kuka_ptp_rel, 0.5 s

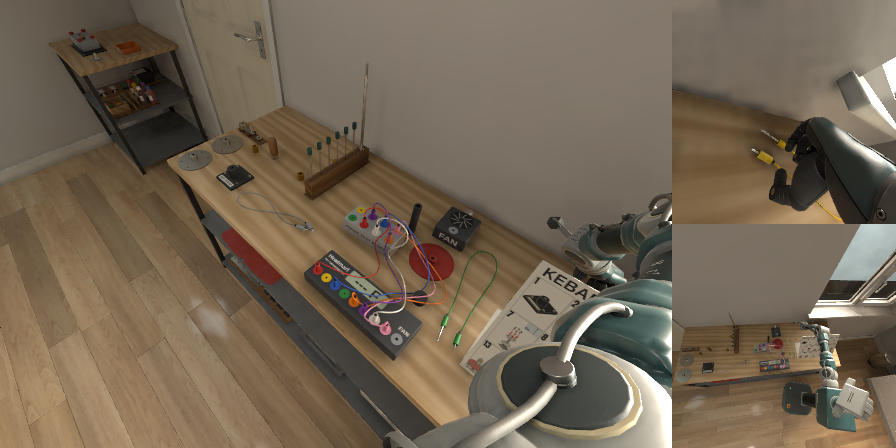R joints 49 85 -120 55 78 -36 105, 136 -783 39, -15 4 -99, -32 -95 1, 16, tips 17 25 106, 17 68 108, 6 44 74, -10 40 66, -22 39 59. Torso joints 783. Base. Camera 118 -47 741, 57 -33 -76, -51 -86 0

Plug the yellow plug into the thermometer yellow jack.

PTP_REL {A1 -0.72, A2 0.05, A3 -0.23, A4 -0.23, A5 0.23, A6 1.43, A7 0.00}
GRIP(15.9)
